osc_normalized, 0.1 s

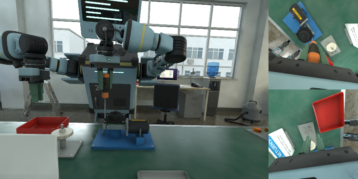R 441 -250 187, 1 0 -100, -100 2 -1, 19. L 441 20 246, -1 1 -100, 64 -77 -1, 29. Base. Camera 995 108 318, -99 5 -15, 5 100 4

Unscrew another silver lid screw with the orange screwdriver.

[0.000, 0.000, 0.000, 0.000, 0.000, 0.000, 0.65, 0.002, -0.002, -0.003, 0.004, 0.002, 0.242, 0.99, 0.000, 0.000, 0.000]
